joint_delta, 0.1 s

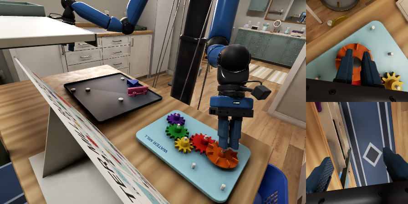R joints 34 17 96 1 -102 151, 489 -489 121, 17 -9 -98, -10 -99 7, 94. L joints 27 13 90 -8 -73 -164, 554 490 83, 38 35 -86, 67 -74 0, 19. Torso joints 781. Camera 938 516 377, -69 -51 -51, -64 76 9

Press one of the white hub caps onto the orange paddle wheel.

L500499485499516503481
